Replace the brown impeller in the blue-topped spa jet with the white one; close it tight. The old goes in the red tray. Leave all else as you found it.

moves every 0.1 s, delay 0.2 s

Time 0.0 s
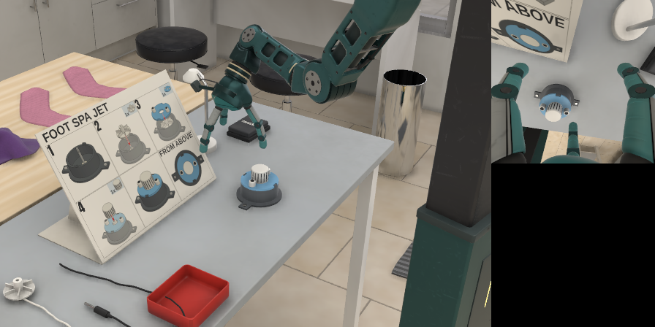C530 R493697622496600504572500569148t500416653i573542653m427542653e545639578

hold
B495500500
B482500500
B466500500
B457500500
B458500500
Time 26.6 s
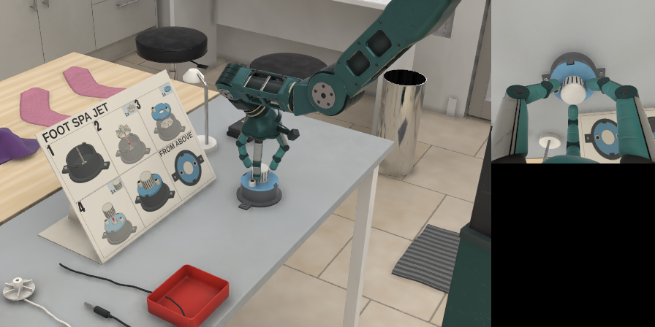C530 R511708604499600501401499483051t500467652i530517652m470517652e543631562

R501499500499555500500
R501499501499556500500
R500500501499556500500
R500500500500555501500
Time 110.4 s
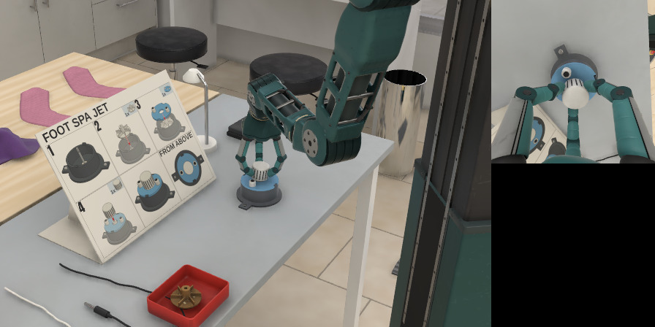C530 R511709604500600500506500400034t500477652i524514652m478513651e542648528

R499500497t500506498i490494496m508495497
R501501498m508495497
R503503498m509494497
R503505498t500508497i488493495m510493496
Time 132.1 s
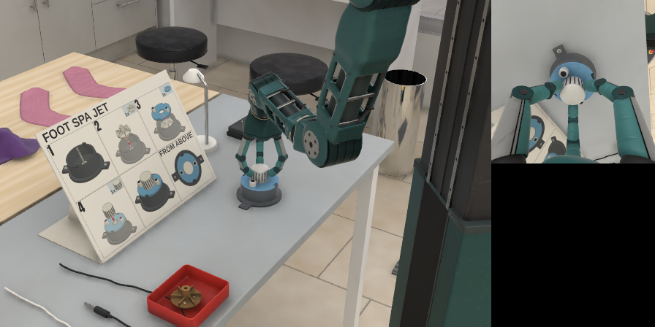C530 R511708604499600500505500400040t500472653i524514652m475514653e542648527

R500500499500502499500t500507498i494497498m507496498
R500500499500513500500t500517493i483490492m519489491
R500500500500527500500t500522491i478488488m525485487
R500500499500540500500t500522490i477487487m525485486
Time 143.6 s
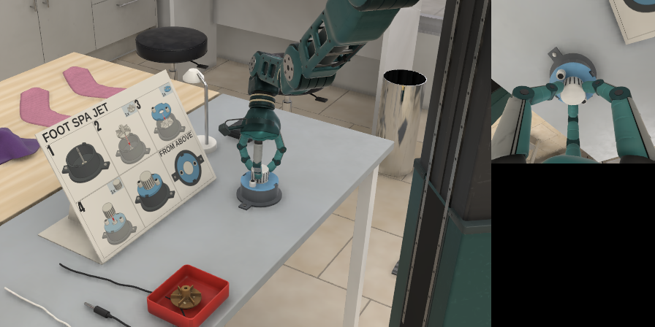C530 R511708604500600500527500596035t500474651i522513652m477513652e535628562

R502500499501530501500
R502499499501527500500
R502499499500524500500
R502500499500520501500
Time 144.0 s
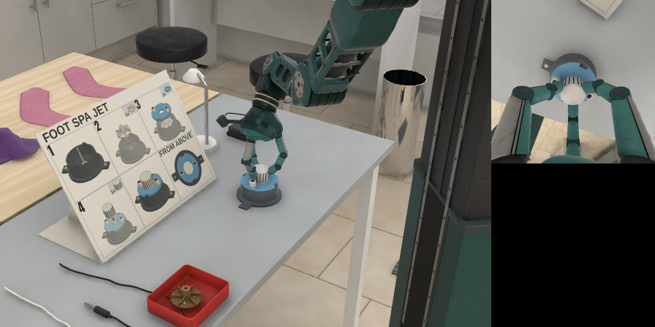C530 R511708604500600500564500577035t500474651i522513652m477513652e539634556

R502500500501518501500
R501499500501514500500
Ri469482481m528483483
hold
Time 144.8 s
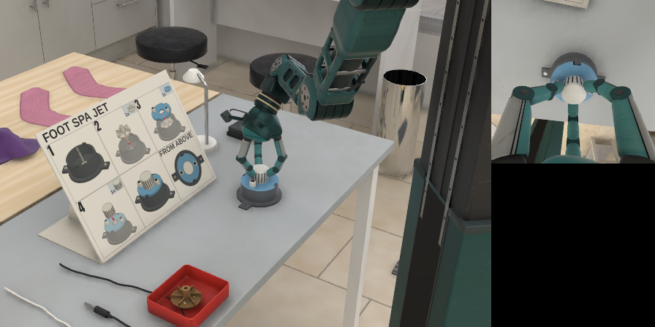C530 R511708603500600500580501560035t500475651i524514652m479512651e541637551

hold
Rt500512495i483490492m515491493
Rt500501500i499500500m501500500
Rt500499500i501500500m499500500
Rt500499500i501500500m499501500
R500500501t500499500i501500500m498501500
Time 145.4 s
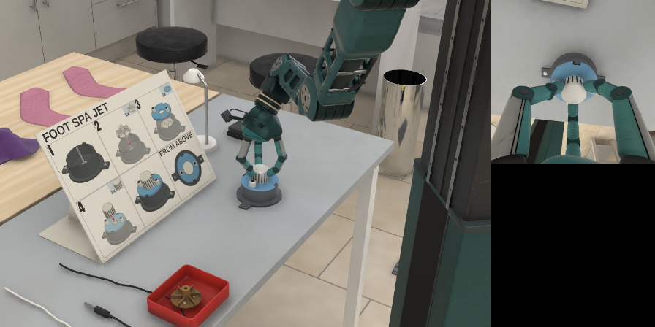C530 R511708603500600500581500559037t500473652i525514653m478513652e542637551

Rt500498500i501501500m498501500
Rt500491499i507504499m491505500
Rt500483500i512507500m487508501
Rt500480500i515509500m483510501
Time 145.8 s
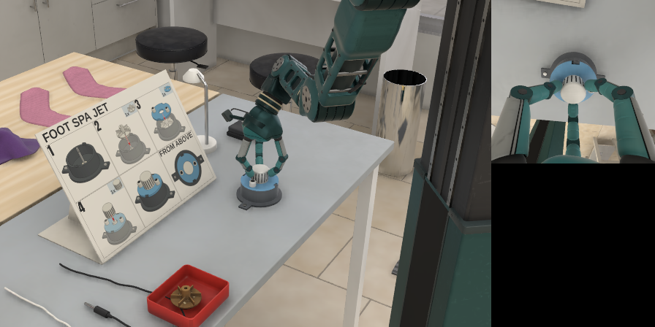C530 R512708603499600500582500558042t500470652i526515653m476514652e542638551

Rt500483500i515509500m483510500
Rt500491500
hold
hold
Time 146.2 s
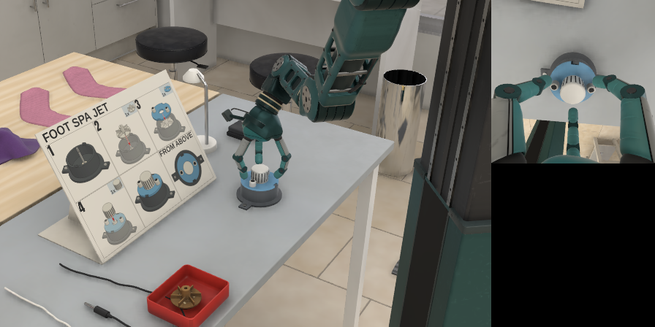C530 R512708604499600500582500558082t500449652i542524653m458524653e542638551

hold
R500495500
R500486500
R500476499501501501500
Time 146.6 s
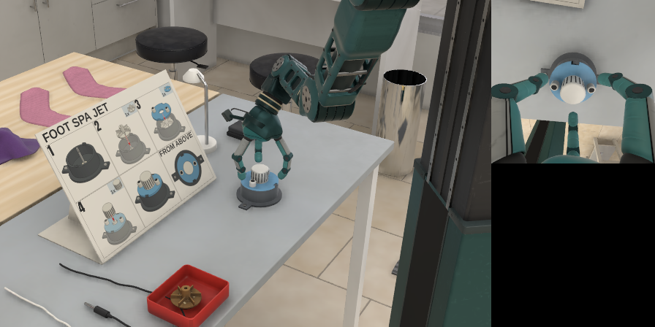C530 R511708603499600500582500558089t500447652i546526652m454527652e542638551

R502469496503503502500
R504470492505506504500
R505476489508509506500
R506482487510511508500
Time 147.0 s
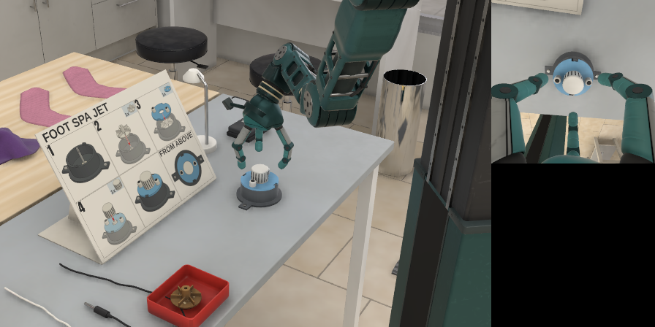C530 R512697603497600504584501555090t500447652i546527652m454527652e544641545

R506486486511512509500
R506489486511512509500
R505490486511512509500
R505490486511512509500
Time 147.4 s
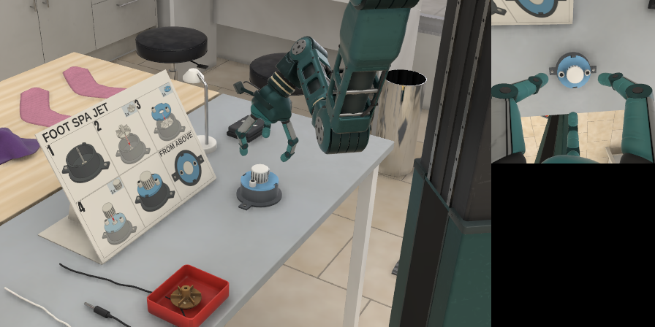C530 R514689598487597519591504541090t500447652i546527652m454527652e549648528

R505490486511512509500
R506490487511512508500
R505489487511512508500
R505490487510511508500
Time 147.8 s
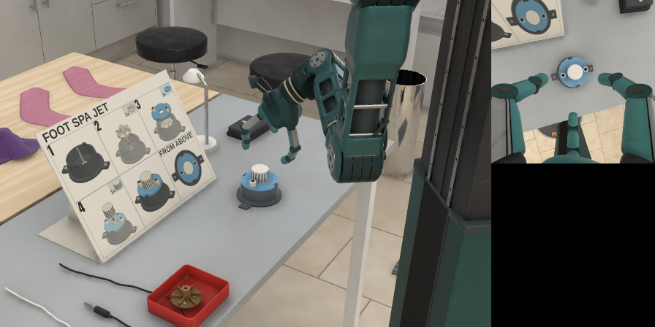C530 R516685592480590538596511525090t500447652i546527652m454527652e552652509

R505491489509510508500
R503494492507507505500
hold
hold
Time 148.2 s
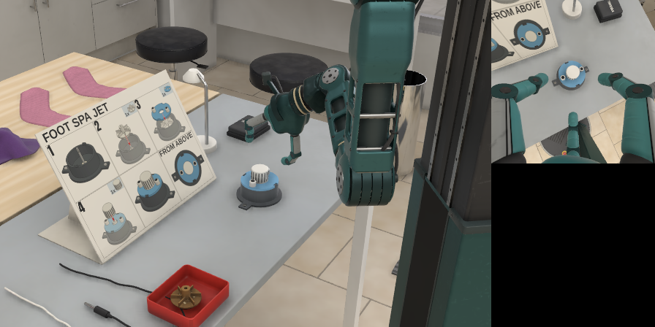C530 R518680588477581553597520512090t500447652i546527652m454527652e554651494

hold
hold
hold
hold
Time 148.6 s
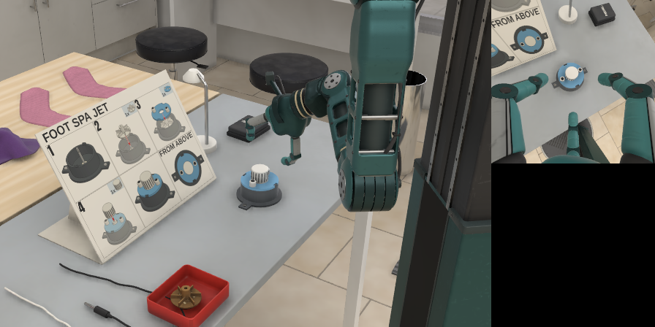C530 R518680587477580555597520511090t500447652i546527652m454527652e554651493

hold
hold
hold
hold
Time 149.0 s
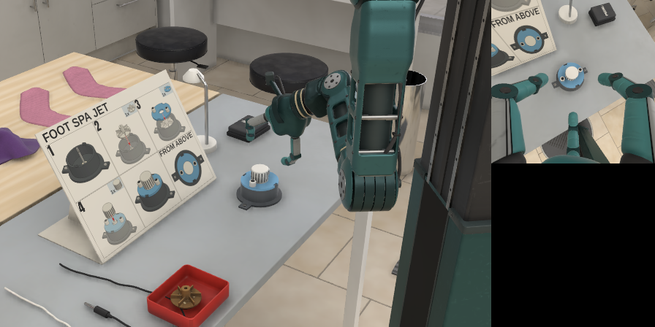C530 R518680587477580555597520511090t500447652i546527652m454527652e554651493

hold
hold
hold
hold
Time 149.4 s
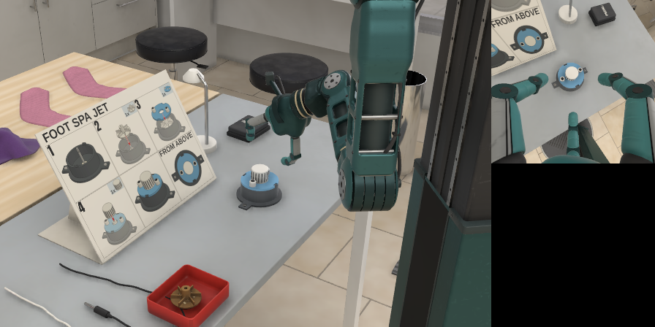C530 R518680587477580555597520511090t500447652i546527652m454527652e554651493

hold
hold
hold
hold
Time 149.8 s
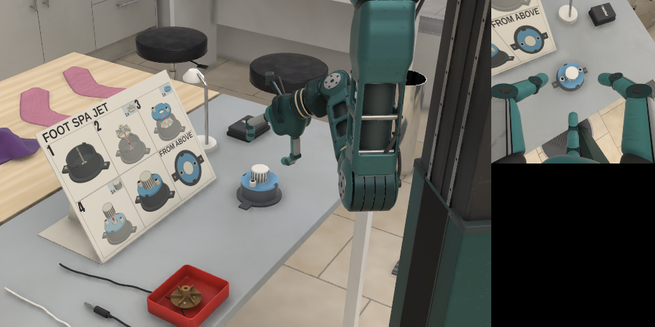C530 R518680587477580555597520511090t500447652i546527652m454527652e554651493

done
